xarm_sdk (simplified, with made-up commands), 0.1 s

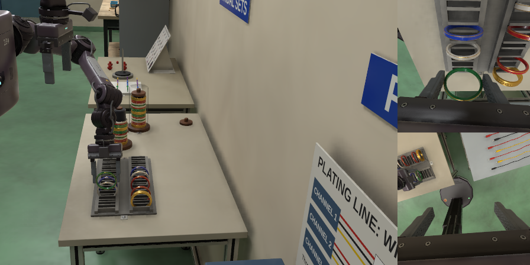R 348 -141 548, 0 0 -100, 0 -100 0, 110. L 379 154 95, 10 -33 -94, 99 15 6, 68. Base. Camera 737 -1193 858, -4 92 -39, 100 6 5
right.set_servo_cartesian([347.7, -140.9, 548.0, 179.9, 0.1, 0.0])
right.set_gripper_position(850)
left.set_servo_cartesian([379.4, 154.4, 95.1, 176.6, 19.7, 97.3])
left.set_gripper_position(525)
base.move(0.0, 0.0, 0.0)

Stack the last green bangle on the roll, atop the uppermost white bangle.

right.set_servo_cartesian([348.2, -142.1, 547.8, 180.0, 0.1, 0.0])
left.set_servo_cartesian([376.6, 180.0, 129.5, 172.9, 12.8, 91.6])
left.set_gripper_position(464)
base.move(0.1, 0.0, 0.0)
